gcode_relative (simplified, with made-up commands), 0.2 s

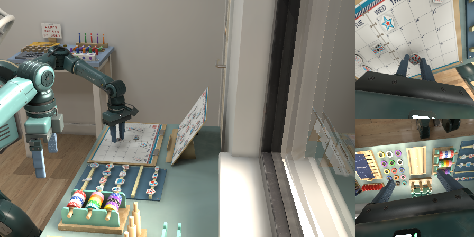R 316 -284 295, 0 0 -100, 0 100 0, 110. L 420 352 33, 0 0 -100, -71 -71 0, 30. Base. Camera 576 -1168 795, 5 91 -41, 100 -5 2

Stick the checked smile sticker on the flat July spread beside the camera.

T2 G91 G1 X15.7 Y41.2 Z-7.3 A0.0 B0.0 C0.0 S25.7
